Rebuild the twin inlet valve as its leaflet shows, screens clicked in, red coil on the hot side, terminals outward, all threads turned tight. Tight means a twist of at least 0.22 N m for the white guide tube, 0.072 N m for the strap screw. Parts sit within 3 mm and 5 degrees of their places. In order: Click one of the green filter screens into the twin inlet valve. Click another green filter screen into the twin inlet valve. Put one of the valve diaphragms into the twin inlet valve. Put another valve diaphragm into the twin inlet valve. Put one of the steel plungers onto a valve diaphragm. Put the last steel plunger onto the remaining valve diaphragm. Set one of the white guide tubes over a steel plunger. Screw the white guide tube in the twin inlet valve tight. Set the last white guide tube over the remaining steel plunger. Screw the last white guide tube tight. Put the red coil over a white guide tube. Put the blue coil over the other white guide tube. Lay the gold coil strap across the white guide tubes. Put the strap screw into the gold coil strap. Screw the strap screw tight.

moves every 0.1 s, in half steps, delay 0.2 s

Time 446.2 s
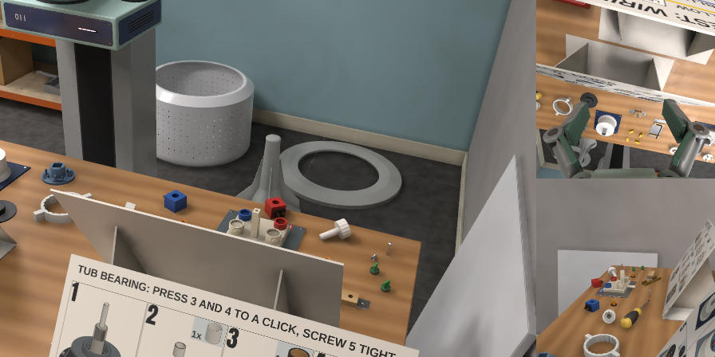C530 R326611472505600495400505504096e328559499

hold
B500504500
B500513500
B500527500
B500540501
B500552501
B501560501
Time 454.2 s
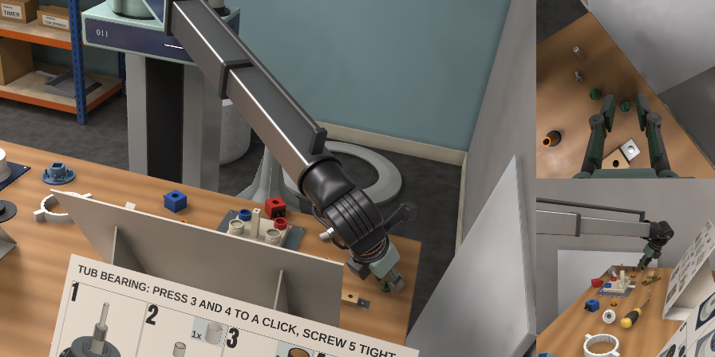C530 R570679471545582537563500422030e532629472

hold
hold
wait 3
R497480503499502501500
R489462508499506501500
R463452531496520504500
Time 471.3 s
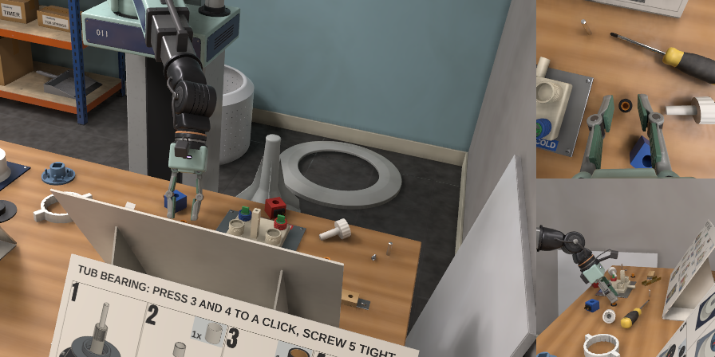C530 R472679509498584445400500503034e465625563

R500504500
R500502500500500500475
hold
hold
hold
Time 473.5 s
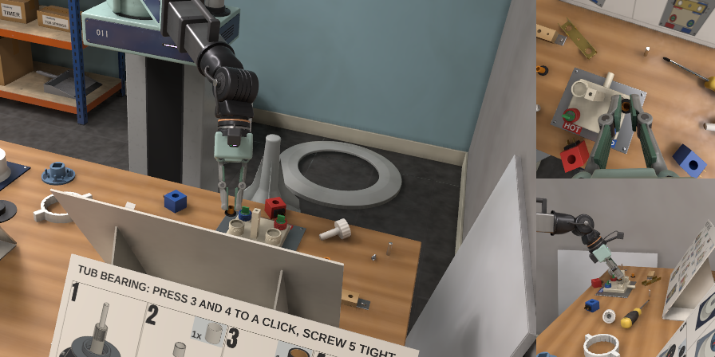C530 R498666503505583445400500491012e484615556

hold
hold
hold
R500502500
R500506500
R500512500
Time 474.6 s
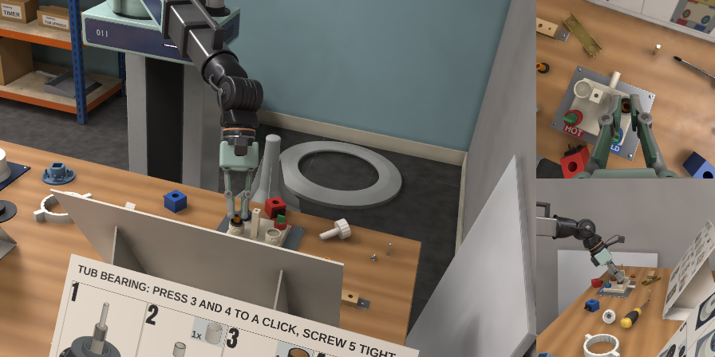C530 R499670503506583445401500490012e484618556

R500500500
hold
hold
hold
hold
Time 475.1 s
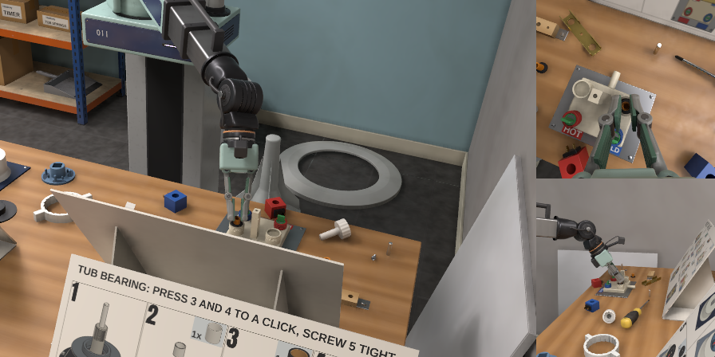C530 R499671502506584445401500490012e484618555

hold
hold
R500502500
R500504500
R500506500
R500506500
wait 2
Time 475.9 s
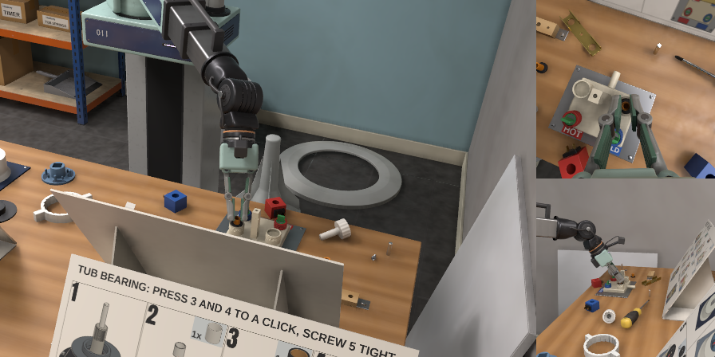C530 R499671502506583445401500490012e485619555

hold
R500500500500500500510
R500500500500500500508
hold
hold
R500494500
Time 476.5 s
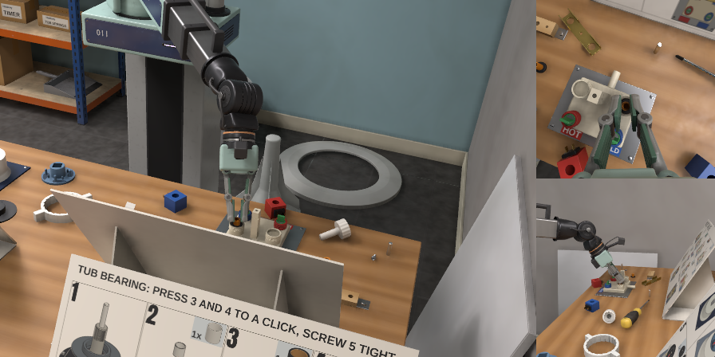C530 R499671502506583445401500490016e485619555

R500476500
R504454499
R514430494499502499500
R535422487499504499500
R567434476499506499500
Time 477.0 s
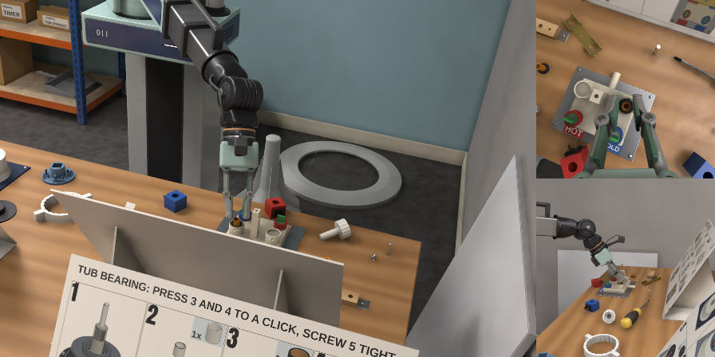C530 R499667502506583445401500490020e485614555

R596456466499508501500
R616478458499510501500
R622490455499512501514
R623498457497512500500
R623508457497512500500
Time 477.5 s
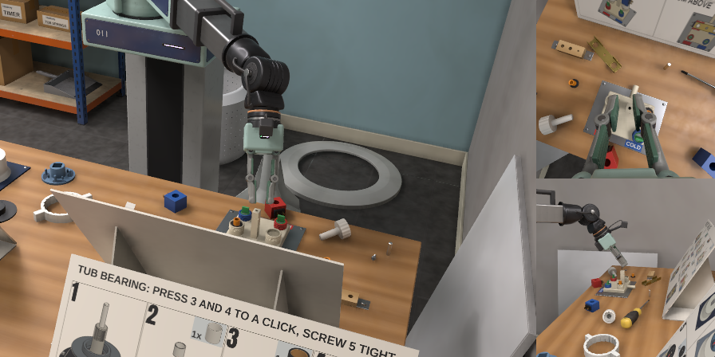C530 R515657497503583444400500495020e502607549

R619522458497510500500
R606538462499510499500
R584552471
R555558482
R531552492499502499500
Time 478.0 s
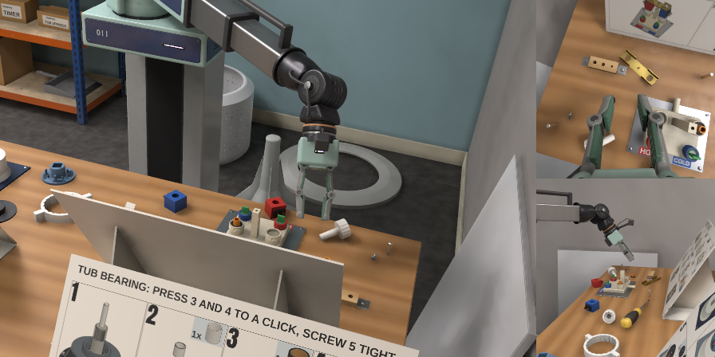C530 R538660489498582443400500502034e525612540

R514540497
R504524499
R501510499500500500500
hold
hold
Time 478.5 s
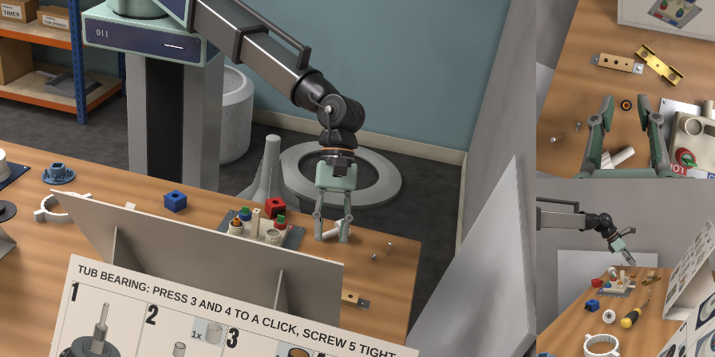C530 R543669487498582443400500504034e529618539

hold
R499516499
R499532499
R500548500
R500554500
R500548500
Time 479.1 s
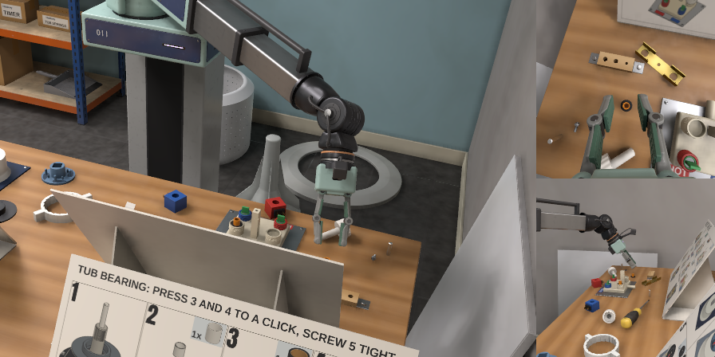C530 R543672487498582443400500504034e529622539

R500536500
R500522500
hold
hold
R500500500500500500475
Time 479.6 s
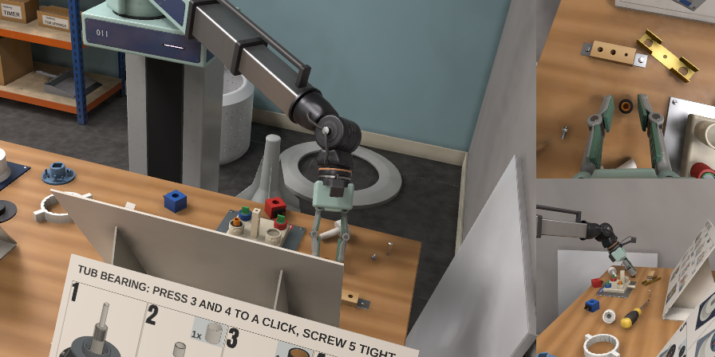C530 R543679487498582443400500504034e529628539

hold
R500500500
hold
hold
hold
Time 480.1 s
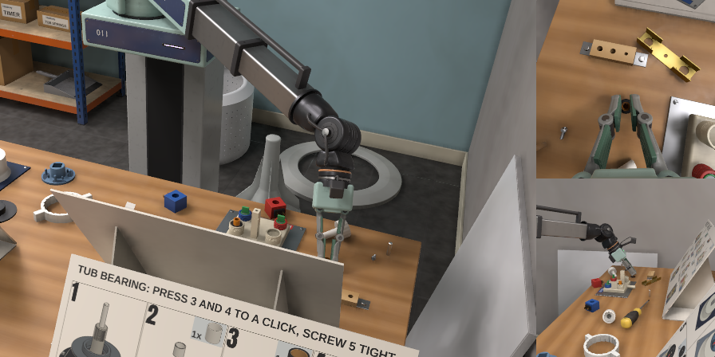C530 R543680487498582443400500504012e529628539

R500500500500500500496
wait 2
R499478501
R490458504
R462440515500504500500
R429438528500506500500
R401444539500510500500
R389450545500510500500
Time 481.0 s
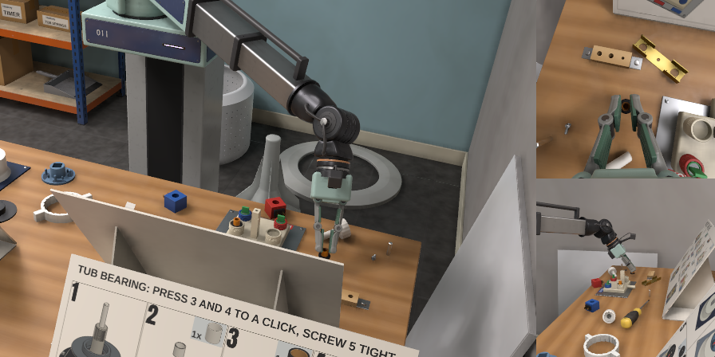C530 R539672489497582443400500505012e525622541

R394464543500510500500
R405476538501508501500
R435496525501506501500
R463512514
R484518504
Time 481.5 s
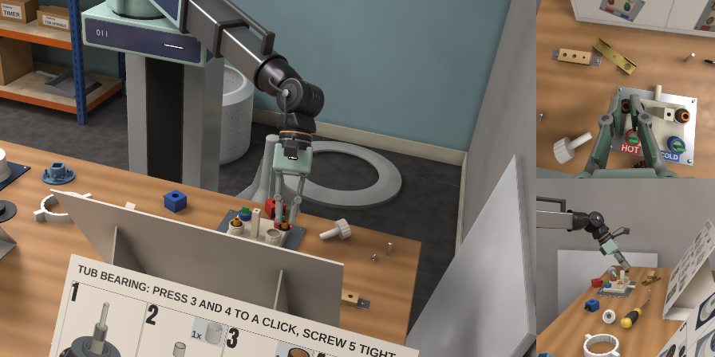C530 R519665497494582443401500511012e509615549

R496512501
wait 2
R500502500
R500506500
R500510500
R500514500497500500500
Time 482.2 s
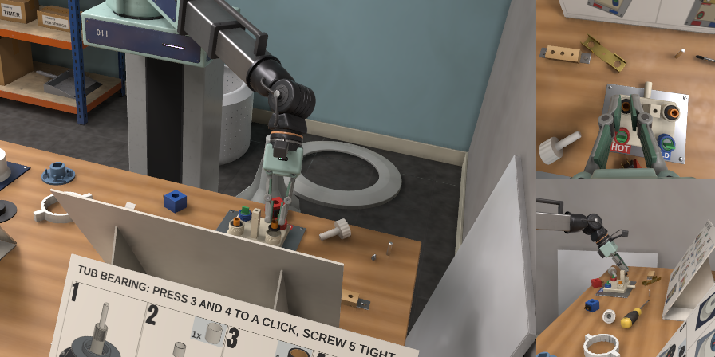C530 R517667497493582444401500512012e507617550

R500514500
R500516500
R500514500
R500512500
hold
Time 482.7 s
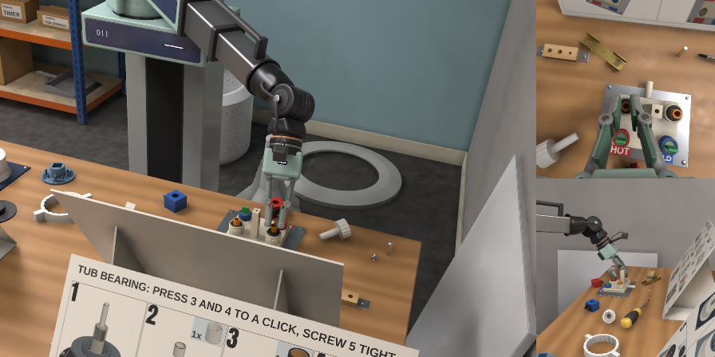C530 R517670497493582443401500512012e507620550

hold
hold
R500500500500500500510
R500502500500500500507
hold
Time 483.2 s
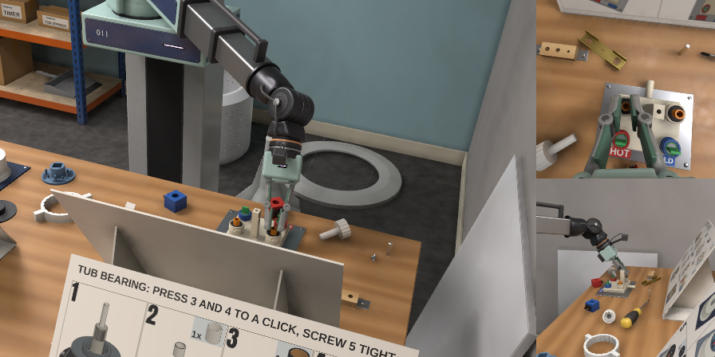C530 R517671497493582443401500512014e507620550

hold
hold
R501486501
R506468500
R533458502500496500500
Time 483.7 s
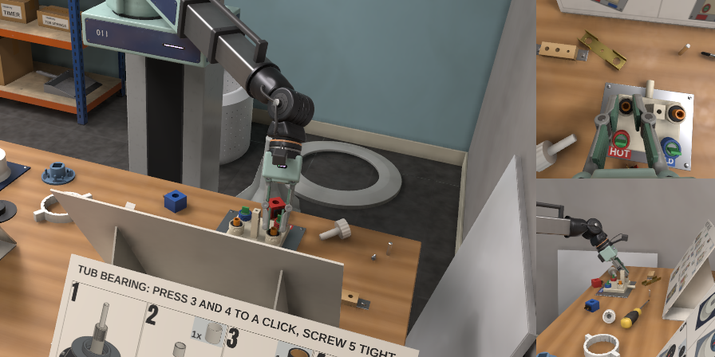C530 R517671497493582443401500512020e507621550

R572464502500492500500
R612476502501488499500
R636486503503484500510
R646488505501484501500
R648490505500482500500
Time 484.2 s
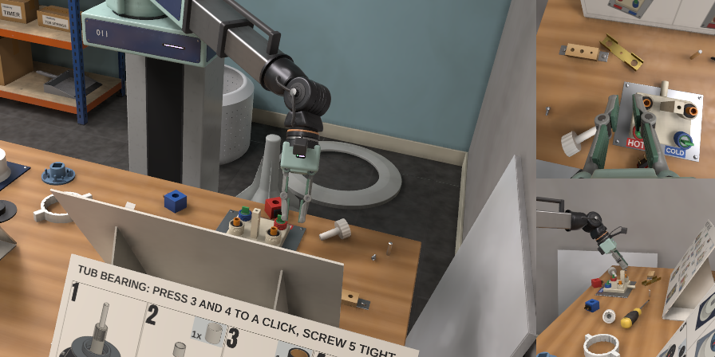C530 R531665497496582443400500506020e518615550

R648494505500484500500
R648496505500484500500
R640498505500484500500
R626502505499486499500
R599508503499488499500
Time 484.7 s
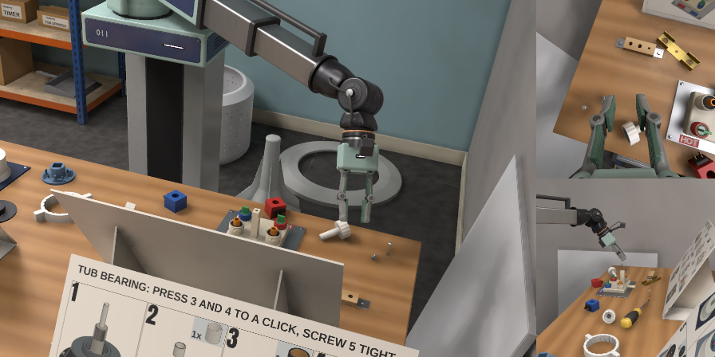C530 R558664498502582443400500496030e538614549

R571514503
R541514502500494500500
hold
R508504500
hold
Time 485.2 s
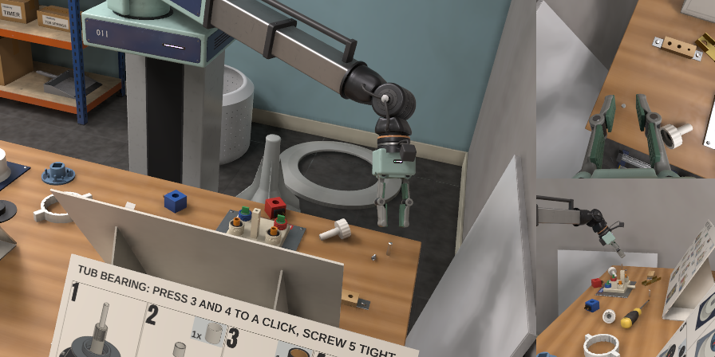C530 R575665499505582443401500490030e553616549

hold
hold
R500520500
R500540500
R501556499
R501560499
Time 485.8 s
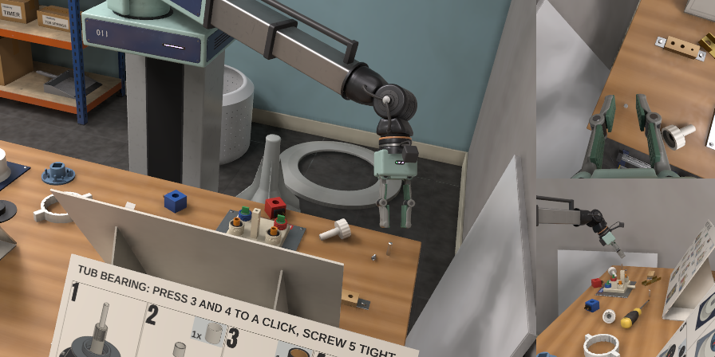C530 R575667499506582443401500489030e554618549

R501552501
R501544501
R500526500
R500514500
hold
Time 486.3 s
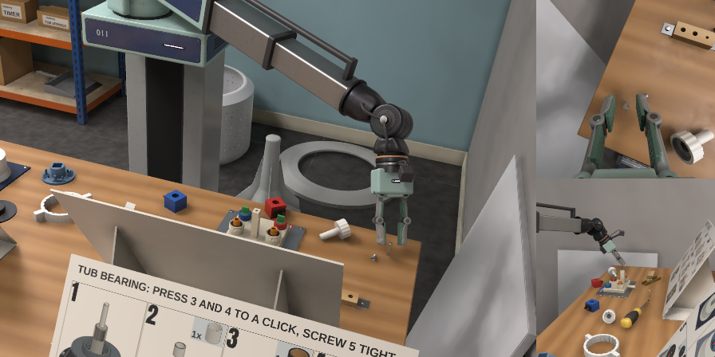C530 R576677499506582443401500489030e554627548

R500502500500500500477
R500500500
hold
hold
hold
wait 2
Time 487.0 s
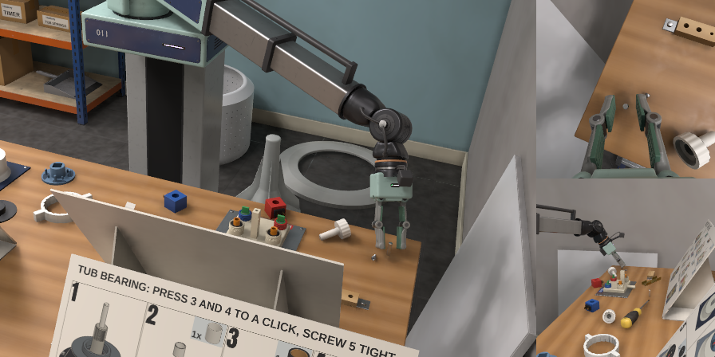C530 R576678499506582443401500489028e554627548

hold
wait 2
R500478500500500500497
R494458500
R463444500
R428444498501498499500
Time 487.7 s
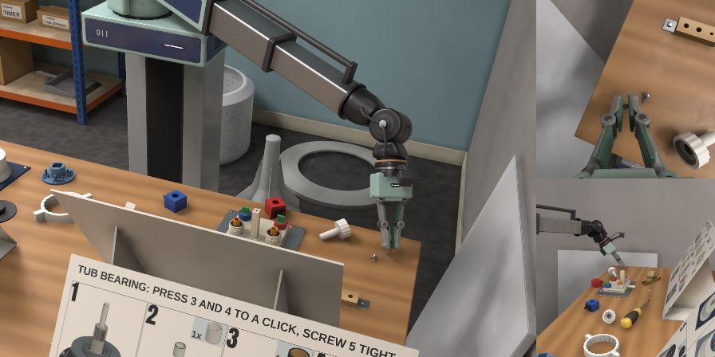C530 R576677499506582443401500489007e554625548

R395452497501496499500
R377462495
R370470497500496500500
R367474497499496501500
R367476497
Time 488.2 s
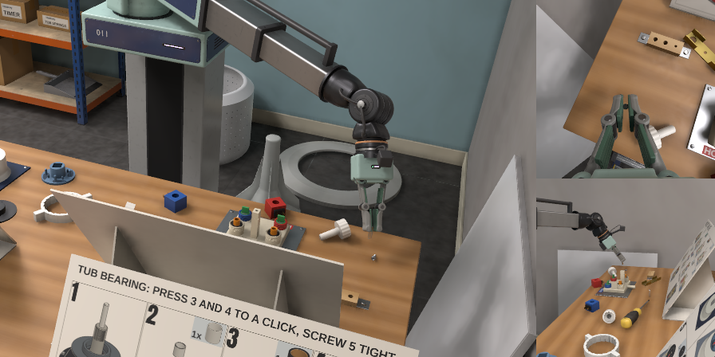C530 R562668499507582443401500488007e541618549

R367476497500496500500
R368478495500496500500
R373480497500496500500
R384486497500496500500
R401492497
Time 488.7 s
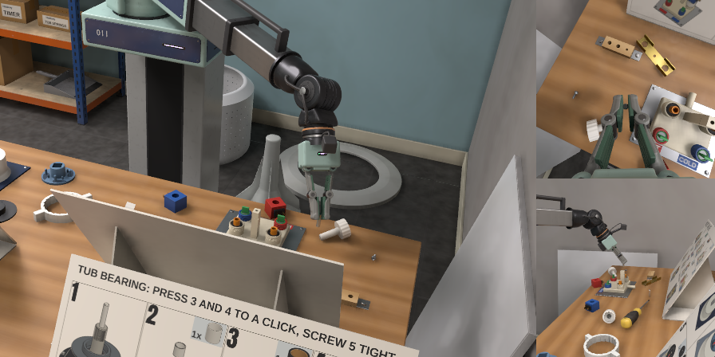C530 R533663498509582443401500484007e511612550

R431506498
R462518498
R486520500
hold
hold
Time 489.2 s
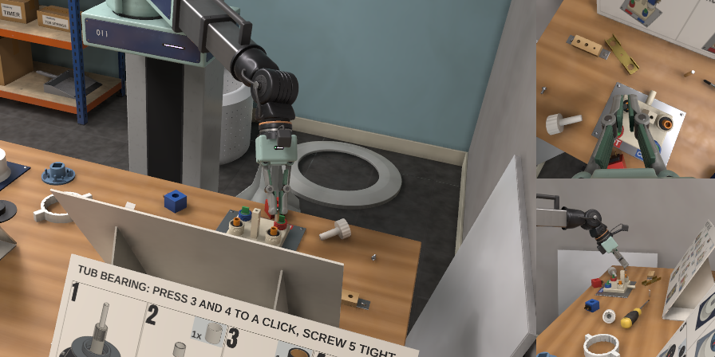C530 R517663497510582444401500483007e498613550

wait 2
R500502500
R500508500
R500512500
R500514500
R500514500
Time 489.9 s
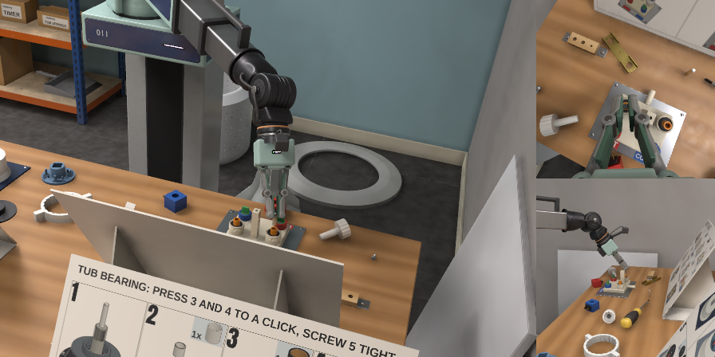C530 R517664497510582444401500483007e498615550

R500516500
R500516500
R500516500
R500512500
hold
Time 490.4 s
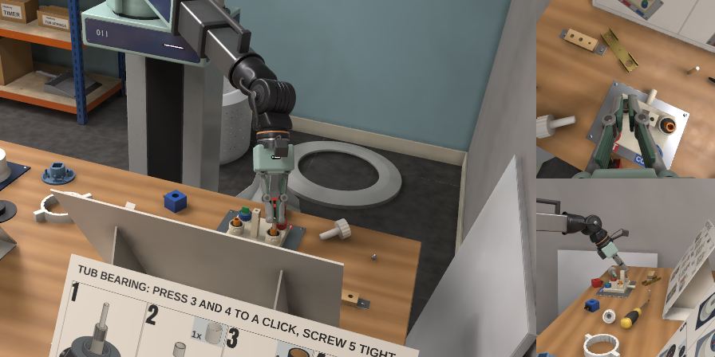C530 R517667497510582444401500483007e499617550

hold
hold
R500500500500500500508
hold
hold
hold
